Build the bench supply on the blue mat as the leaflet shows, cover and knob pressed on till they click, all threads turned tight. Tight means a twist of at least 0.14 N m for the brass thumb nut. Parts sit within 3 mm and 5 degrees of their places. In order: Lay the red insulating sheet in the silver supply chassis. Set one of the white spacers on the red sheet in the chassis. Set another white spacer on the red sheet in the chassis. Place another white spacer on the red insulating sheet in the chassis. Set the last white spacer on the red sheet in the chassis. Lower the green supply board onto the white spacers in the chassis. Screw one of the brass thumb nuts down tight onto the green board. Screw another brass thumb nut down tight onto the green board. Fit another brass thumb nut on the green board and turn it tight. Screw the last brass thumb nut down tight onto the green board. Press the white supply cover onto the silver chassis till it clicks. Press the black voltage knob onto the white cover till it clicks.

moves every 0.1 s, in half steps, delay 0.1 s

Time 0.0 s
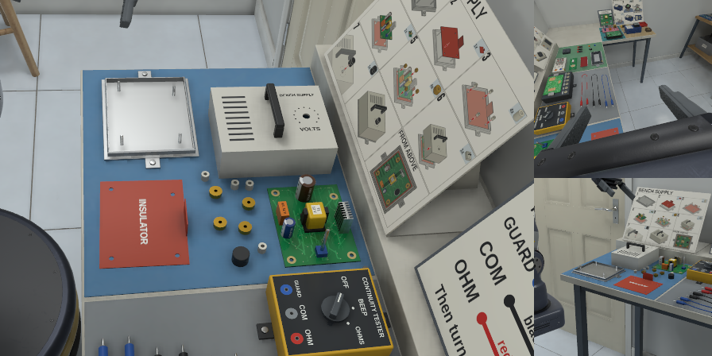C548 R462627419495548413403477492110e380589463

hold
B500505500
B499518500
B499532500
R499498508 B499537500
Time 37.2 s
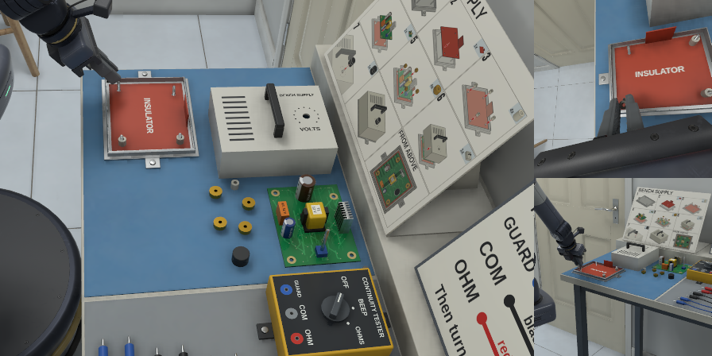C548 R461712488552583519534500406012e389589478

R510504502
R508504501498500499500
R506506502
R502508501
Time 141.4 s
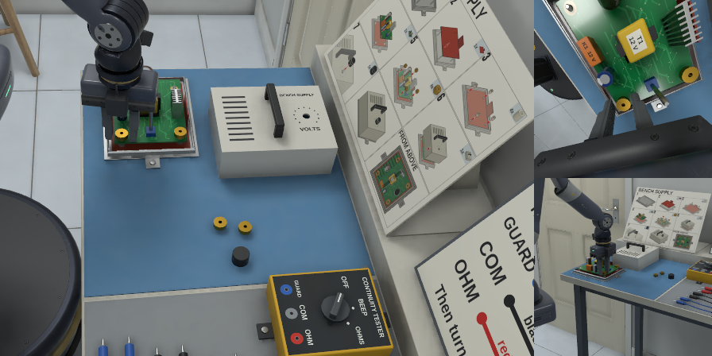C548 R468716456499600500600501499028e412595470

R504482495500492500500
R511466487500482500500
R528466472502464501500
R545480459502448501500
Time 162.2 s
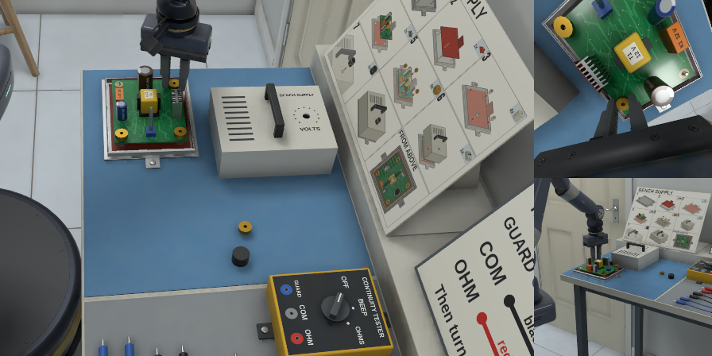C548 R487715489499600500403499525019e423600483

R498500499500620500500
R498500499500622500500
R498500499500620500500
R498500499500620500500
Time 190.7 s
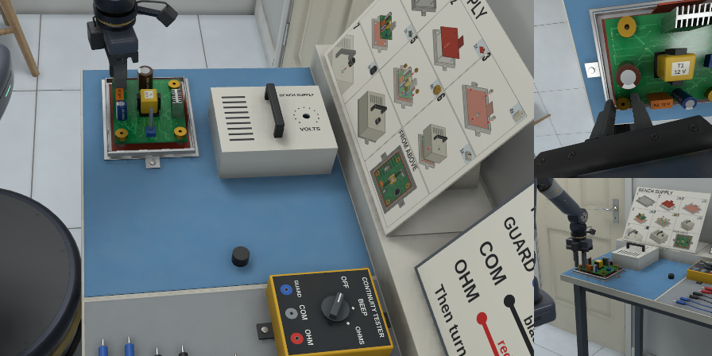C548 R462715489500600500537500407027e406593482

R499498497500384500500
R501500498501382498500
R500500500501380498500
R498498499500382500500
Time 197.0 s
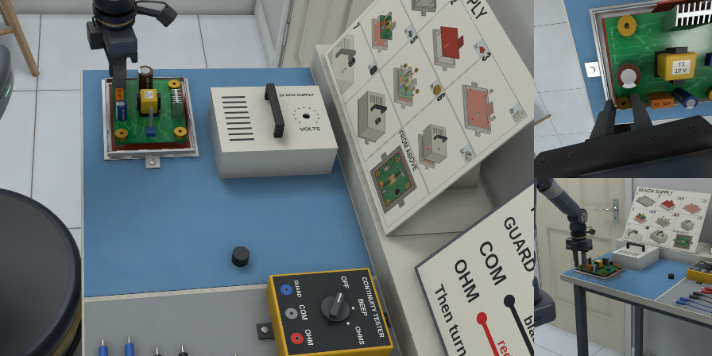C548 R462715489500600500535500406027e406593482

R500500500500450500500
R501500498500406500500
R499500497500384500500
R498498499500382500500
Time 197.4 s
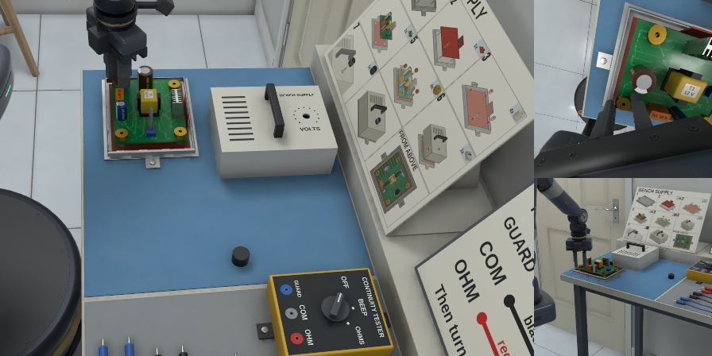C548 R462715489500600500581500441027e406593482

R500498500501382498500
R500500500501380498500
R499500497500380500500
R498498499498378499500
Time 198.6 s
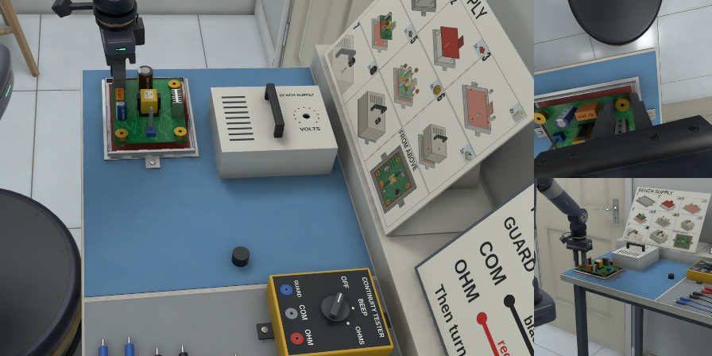C548 R462715489500600500463500593027e406593482

R498500499500380500500
R501498498500380500500
R501498498500378500500
R498500499500378500500
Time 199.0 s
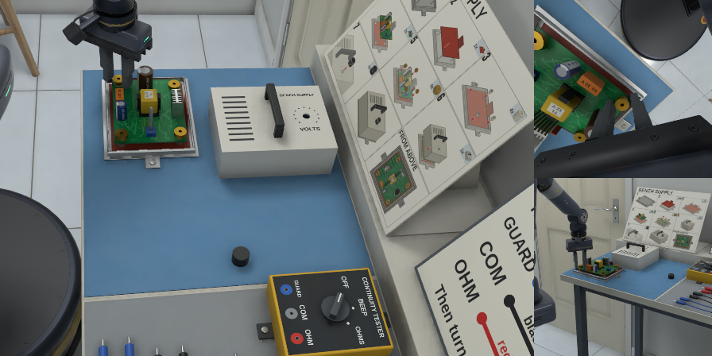C548 R462715489500600500404500529027e406593482

R498500499500380500500
R500500500498382499500
R501500498499380497500
R499500497501378498500
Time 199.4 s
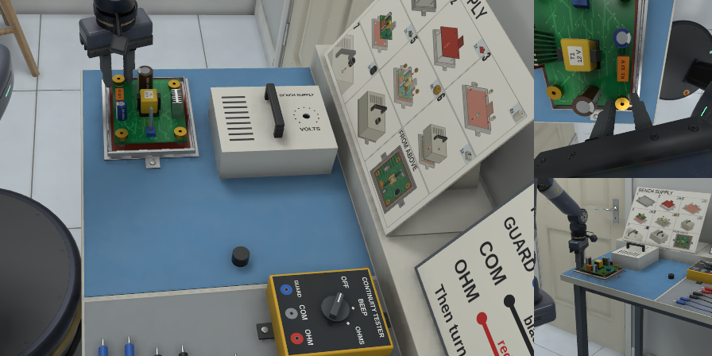C548 R462715489500600499418500443027e406593482

R498498499500380500500
R498498499500390500474
R500498500500428500500
hold
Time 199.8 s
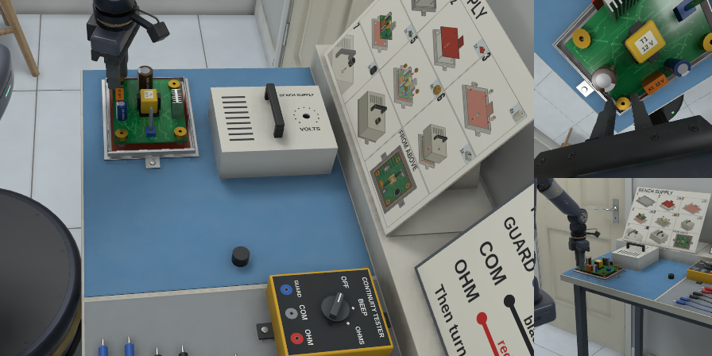C548 R462715489500600500487500401022e406593482

R500500500
hold
hold
R500500500500550500500
R500500500500600500500
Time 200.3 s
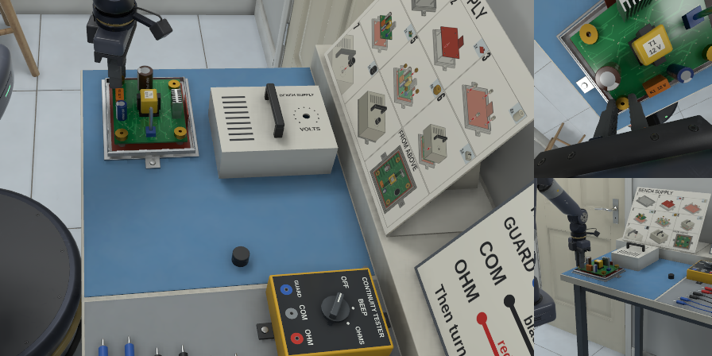C548 R462715489500600500486500401020e406593482

R498500499500616500500
R498500499500618500500
R498500499502620501500
R498500499502618501500
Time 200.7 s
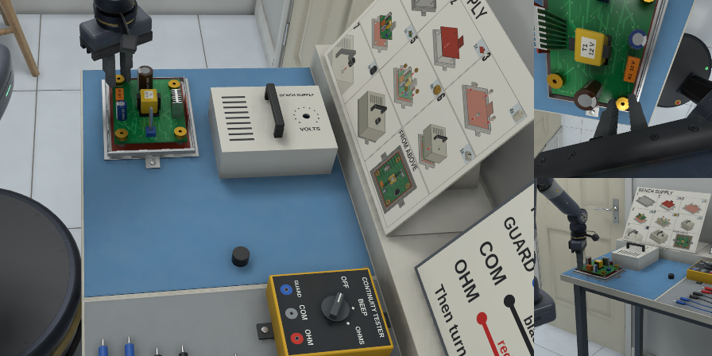C548 R462715489500600500415500447019e406593482

R499500497500620500500
R497500497500620500500
R496500499500620500500
R496500499502622501500
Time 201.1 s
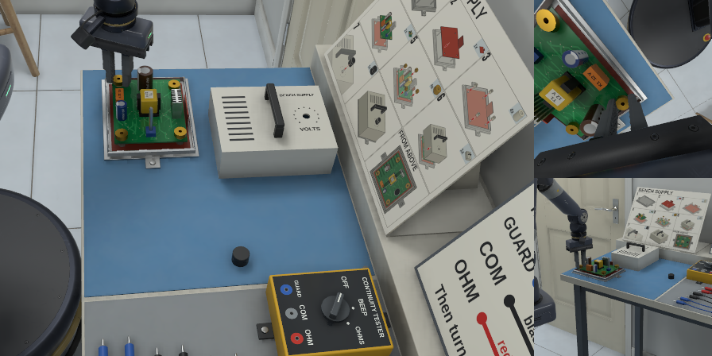C548 R462715489500600500406500534019e406593482

R496500499502618501500
R496500499502618501500
R494500498501620503500
R494500498501622503500
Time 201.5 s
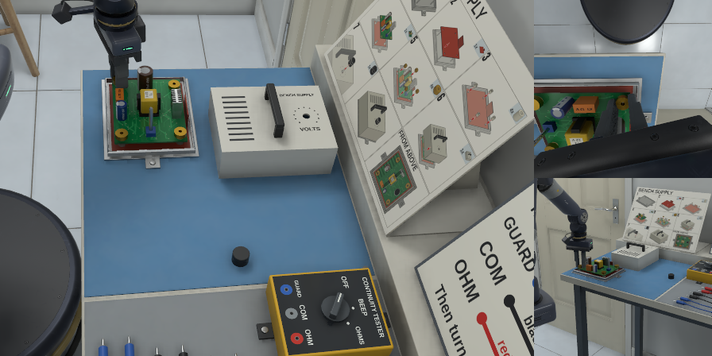C548 R463715489501600500467500594019e406593482

R494500500502622501500
R494500500502620501500
R496500500502620501500
R496500500502618501500
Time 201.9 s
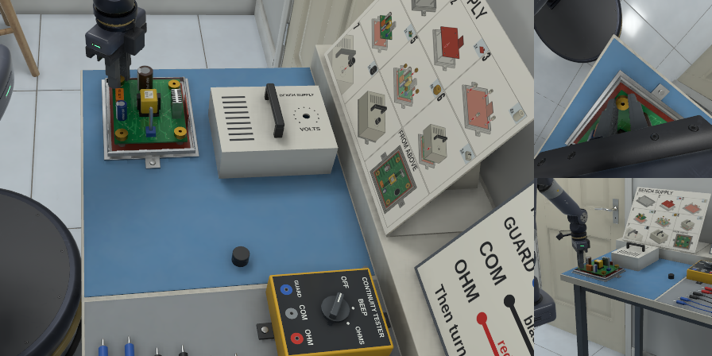C548 R463715489501600499563500578019e406593482

R496500500504620501500
R495500502504620501500
R495500502502620501500
R497500503502618501500
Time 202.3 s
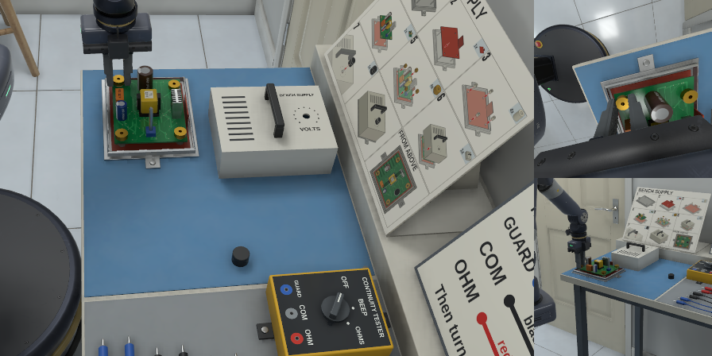C548 R462715489501600499599499511019e406593482

R497500503502620501500
R497500501502620501500
R497500501502618501500
R497500501502612501510
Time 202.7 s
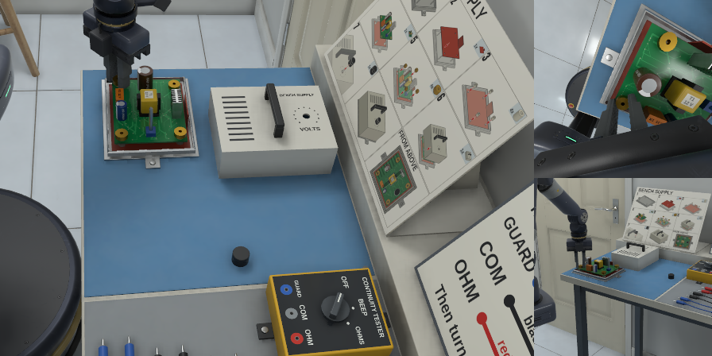C548 R462715489500600499571499429019e406593482

R499500502502570501508
R500500500500524500500
hold
R498500499501492498500
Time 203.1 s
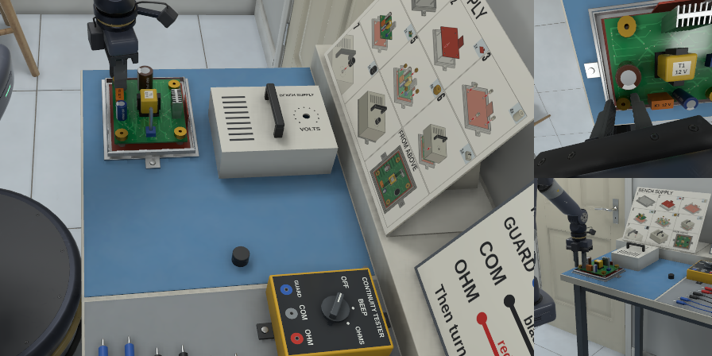C548 R462716489500600499535499406027e407593482

R498500499501450498500
R498498499500406500500
R500498500500384500500
R500500500500378500500
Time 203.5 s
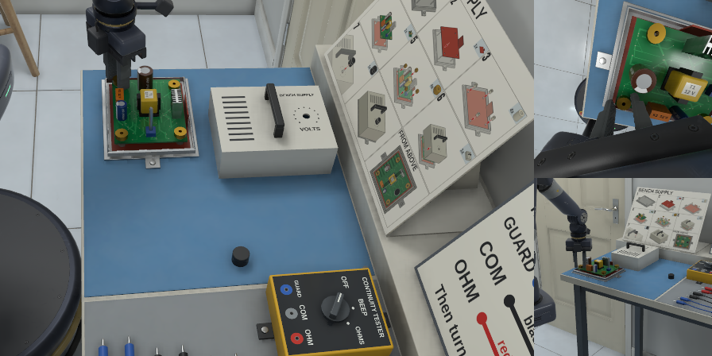C548 R462716489500600500574500432027e406593482

R499500497500380500500
R499500497500380500500
R498498499500382500500
R500498500498382499500
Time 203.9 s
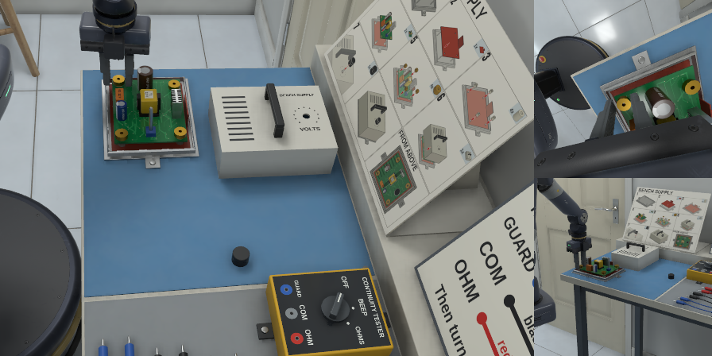C548 R462716489500600500599500515027e406593482

R500500500498380499500
R500500500500378500500
R498500499500380500500
R499498497500380500500
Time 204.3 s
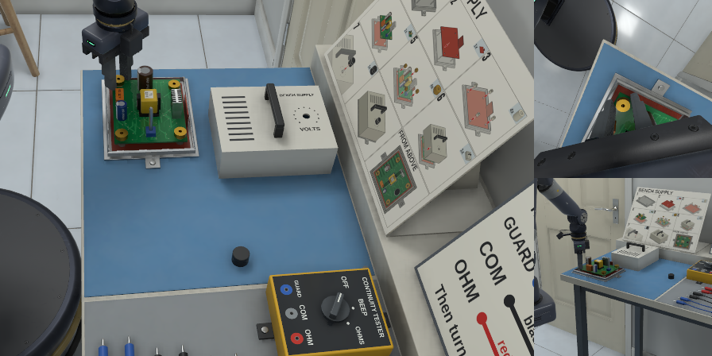C548 R462716489500600500550500587027e406593482

R499498497500380500500
R500500500500380500500
R500500500500380500500
R498500499500380500500
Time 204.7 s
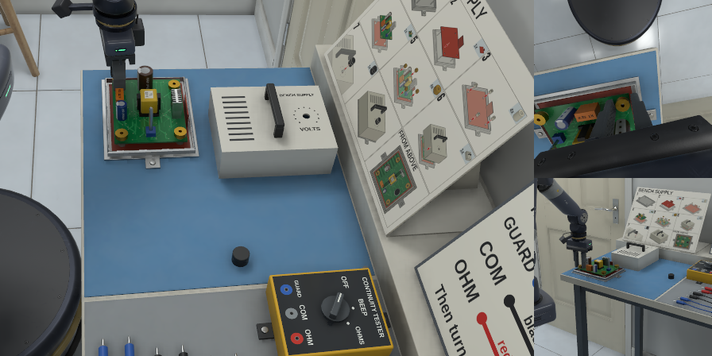C548 R462716489500600500462500593027e406593482

R499500497498382499500
R498498499498382499500
R498498499500378500500
R500500500500380500500
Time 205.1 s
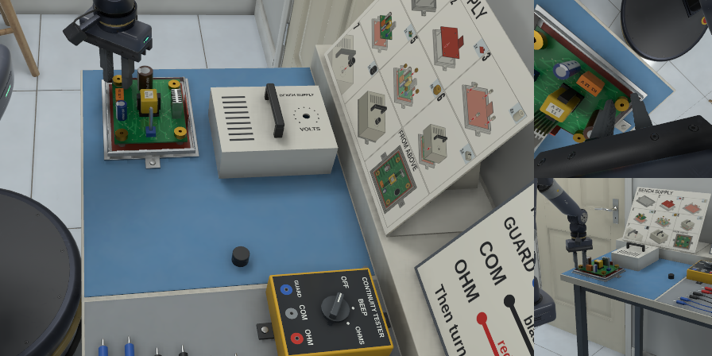C548 R462716489500600500404500529027e406593482

R501500498500382500500
R498500499500378500500
R498498499500380500500
R500498500501380498500
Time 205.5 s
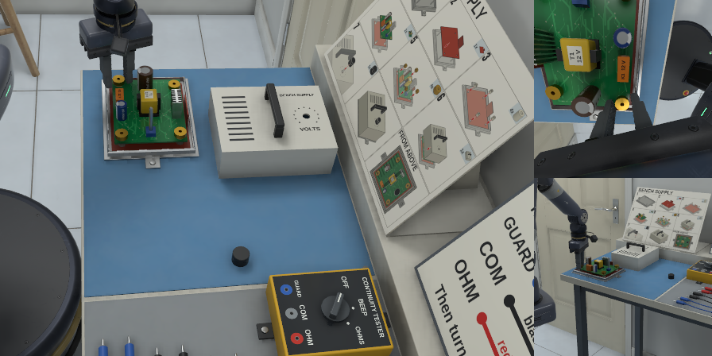C548 R462716489500600500418500443027e407593482

R501500498501378498500
R499500497500390500474
R498500499500430500500
R498498499500474500500
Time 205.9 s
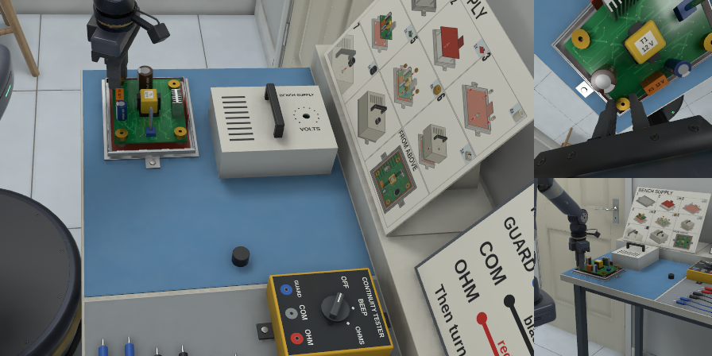C548 R462716489500600500487500401020e407593482

hold
hold
hold
R500500500500550500500
R500500500500600500500
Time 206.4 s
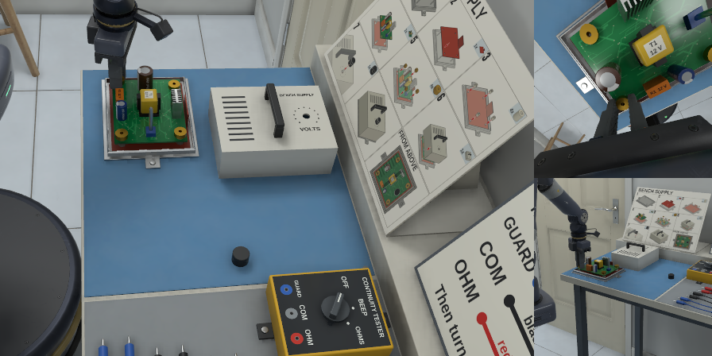C548 R462716489500600500491500400019e407593482

R498500499500620500500
R498500499500622500500
R498500499500620500500
R498500499500618500500
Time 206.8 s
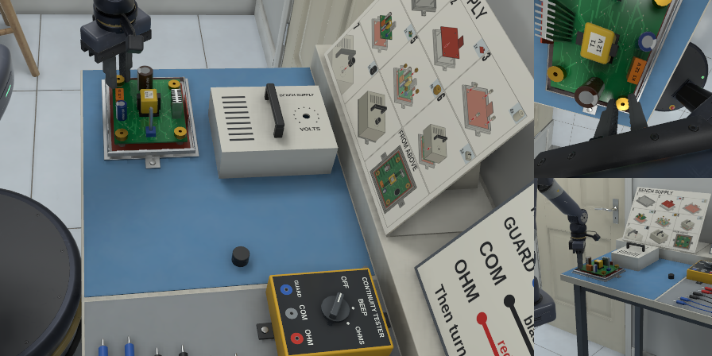C548 R462716489500600500421500438019e407593482

R498500499500618500500
R496500499502620501500
R496500499502618501500
R496500499502622501500
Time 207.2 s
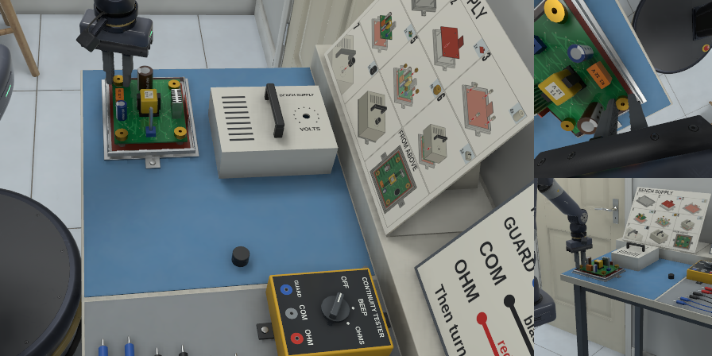C548 R462716489500600500402500522019e407593482

R496500499500620500500
R496500499502618501500
R496500499502618501500
R494500498502622501500
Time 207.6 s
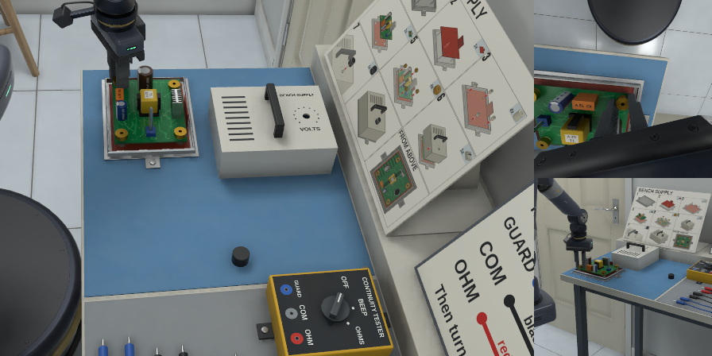C548 R463716489501600500456500590019e406593482

R494500500501620503500
R496500500501618503500
R496500500502618501500
R496500500502620501500
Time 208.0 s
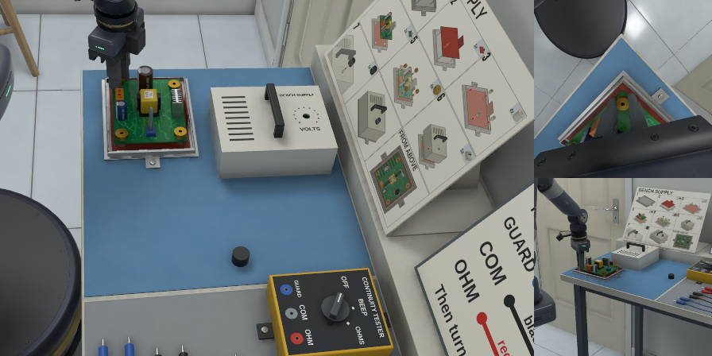C548 R463716489501600499544500590019e407593482

R496500500502620501500
R495500502502620501500
R495500502503618499500
R497500503503622499500
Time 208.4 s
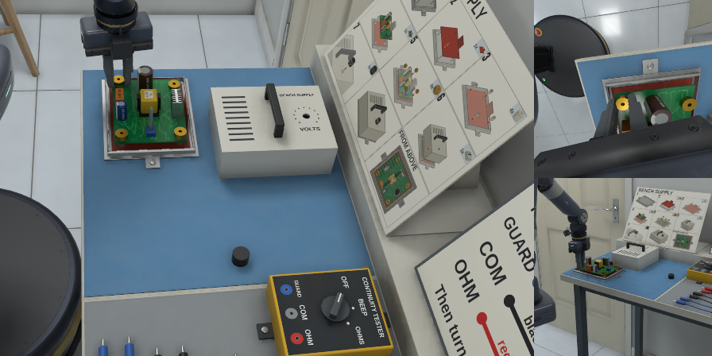C548 R462716489500600499599500512019e407593482

R497500501502622501500
R497500501502620501500
R497500501503618499500
R497500501503612499510
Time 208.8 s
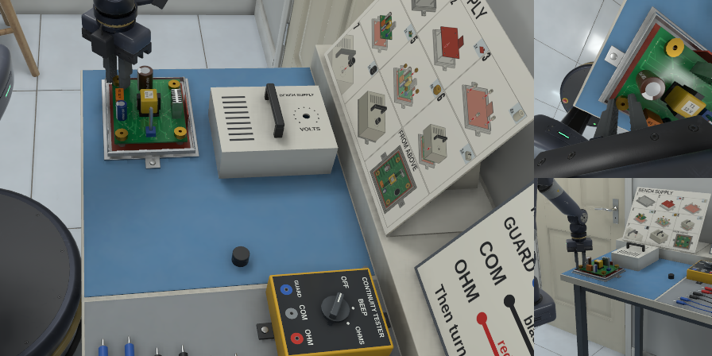C548 R462716489500600499578499437019e407593482

R497500501502570501508
R500500500500524500500
R500500500500504500500
R500500500500492500500
